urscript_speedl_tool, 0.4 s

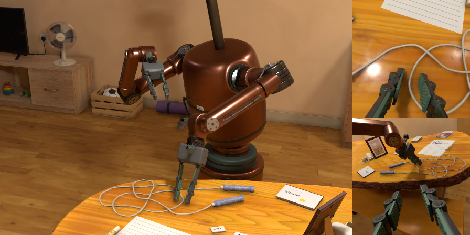R -65 676 1858, 25 43 -87, -96 -1 -29, 40. L 27 888 1385, -23 86 -46, -89 0 45, 30. Camera 1663, 0 39 92, 100 0 0

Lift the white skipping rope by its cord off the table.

speedl(in_tool([-0.001, 0.001, 0.001, 0.00, 0.00, 0.00]), a=5) # right
rq_move(182) # right
speedl(in_tool([-0.001, 0.001, -0.001, -0.02, 0.00, -0.01]), a=5) # left
rq_move(218) # left
